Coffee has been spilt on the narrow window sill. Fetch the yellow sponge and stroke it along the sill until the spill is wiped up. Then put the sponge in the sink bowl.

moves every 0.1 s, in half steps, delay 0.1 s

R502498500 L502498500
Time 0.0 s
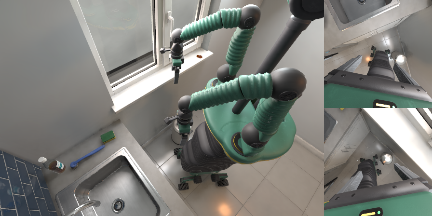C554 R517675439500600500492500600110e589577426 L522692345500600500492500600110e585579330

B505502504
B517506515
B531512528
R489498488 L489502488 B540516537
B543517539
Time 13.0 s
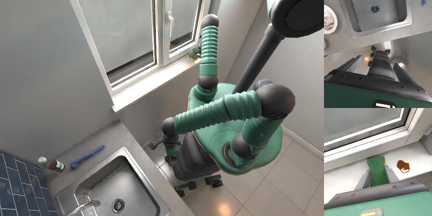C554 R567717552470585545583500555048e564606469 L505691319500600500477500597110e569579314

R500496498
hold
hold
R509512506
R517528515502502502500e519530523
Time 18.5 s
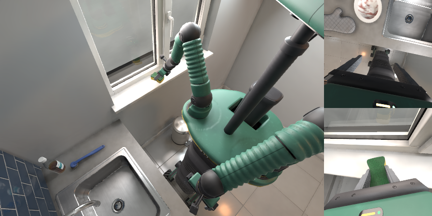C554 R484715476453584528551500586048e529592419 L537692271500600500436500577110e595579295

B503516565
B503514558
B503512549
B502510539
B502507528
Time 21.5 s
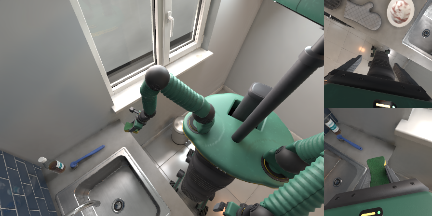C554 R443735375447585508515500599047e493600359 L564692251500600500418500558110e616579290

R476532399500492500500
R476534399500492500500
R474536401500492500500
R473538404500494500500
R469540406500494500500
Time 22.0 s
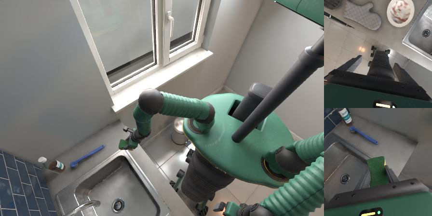C554 R436745349447585504508500600047e487610339 L564692251500600500418500558110e616579290

R467542407
R466544409498496500500
R464548411498496498500
R461552416500496498500
R460554420500496500500
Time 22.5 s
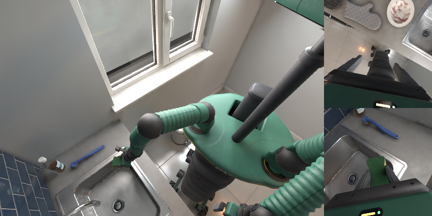C554 R426758324448585502504500600047e486624321 L564692251500600500418500558110e616579290

R460558422500496500500
R461564426500496500500
R462570432500494500500
R464576442498492502500
R469586455498490502500
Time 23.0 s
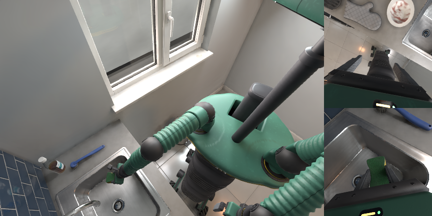C554 R415777305449586500500500600047e487646308 L564692251500600500418500558110e616579290

R473592467498490502500
R482594479498488502500
R488592492499488504500
R494576501499490504500
R499558506498492502500
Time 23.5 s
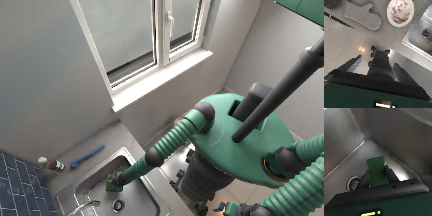C554 R409802297448585495491500600047e489677310 L564692251500600500418500558110e616579290

R499544506498494502500
R500536508500496502500
R501518506
hold
R502496502
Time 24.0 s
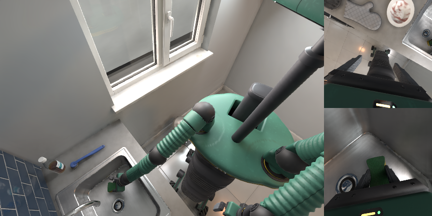C554 R409812298448585493487500599048e492692316 L564691251500600500418500558110e616579290

hold
hold
hold
hold
R501496504
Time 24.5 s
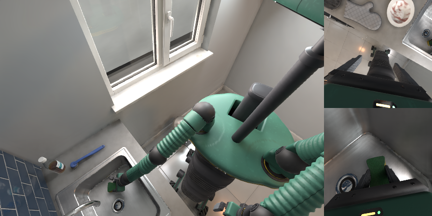C554 R409812298447585493487500599048e492693317 L564692251500600500418500558110e616579290

hold
R503496504
hold
hold
hold
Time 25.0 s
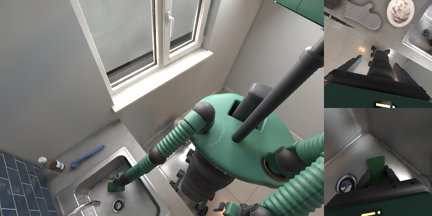C554 R409812299447585493487500599048e492693317 L564692251500600500418500558110e616579290

R502496502500500500534
hold
hold
hold
hold
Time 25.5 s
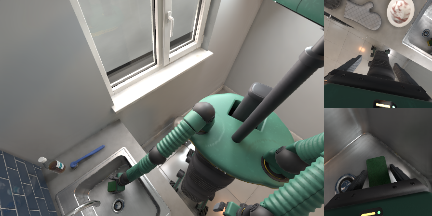C554 R409812299448585493487500599082e492693317 L564692251500600500418500558110e616579290

hold
R502482502
R502462502
R502436500
R502416500
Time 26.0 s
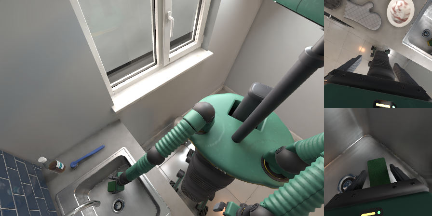C554 R409808299447585493487500599082e490688315 L564692251500600500418500558110e616579290

R504402501
R509398506
R515396511
R520398516
R525402522
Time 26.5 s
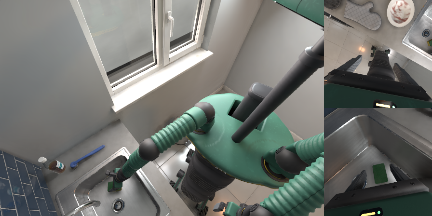C554 R411783300447585493487500599082e484659312 L564692251500600500418500558110e616579290

R532406528
R537410533
R542416535
R537430531
R529448525
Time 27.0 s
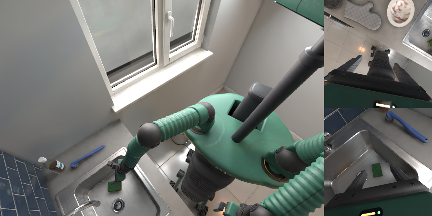C554 R420760307447585493487500599082e486632316 L564692251500600500418500558110e616579290

R518468517
hold
R503494504
hold
hold
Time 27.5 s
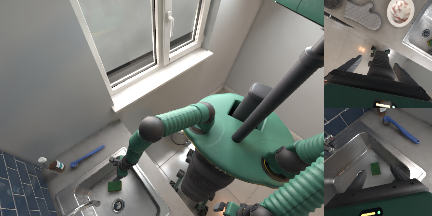C554 R422755310447585493487500599082e488624318 L564692251500600500418500558110e616579290

hold
hold
hold
hold
hold
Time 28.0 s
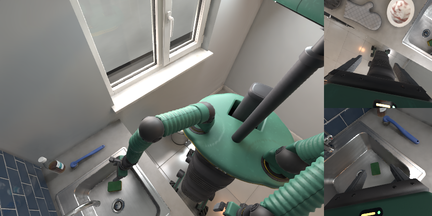C554 R422755310448585493487500599082e488624318 L564691251500600500418500558110e616579290

hold
hold
hold
hold
hold
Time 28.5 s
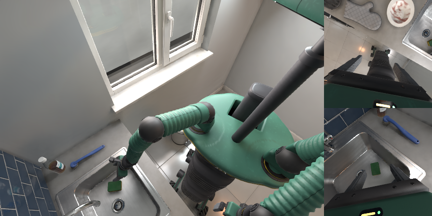C554 R422755310448585493487500599082e488624318 L564692251500600500418500558110e616579290

hold
hold
hold
hold
hold
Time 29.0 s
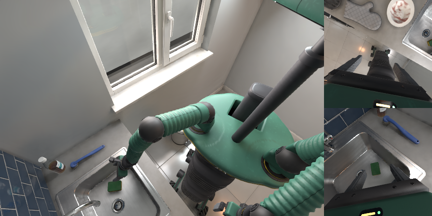C554 R422755310448585493487500599082e488624318 L564692251500600500418500558110e616579290

done
